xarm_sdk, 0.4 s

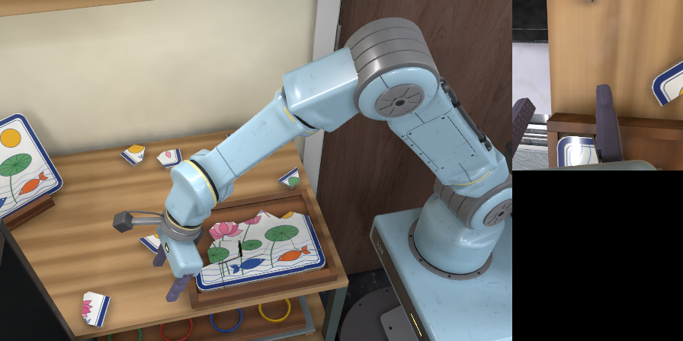R 636 -11 917, 47 9 -88, 22 -98 1, 63. Base. Camera 568 486 1648, -14 -67 -73, -98 21 -1
arm.set_servo_cartesian([635.9, -11.0, 917.2, 179.0, -28.4, 13.2])
arm.set_gripper_position(748)
base.move(0.0, 0.0, 0.0)

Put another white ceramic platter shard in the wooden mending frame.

arm.set_servo_cartesian([717.9, -4.1, 909.7, 179.7, -25.0, -14.0])
base.move(0.0, 0.2, 0.0)
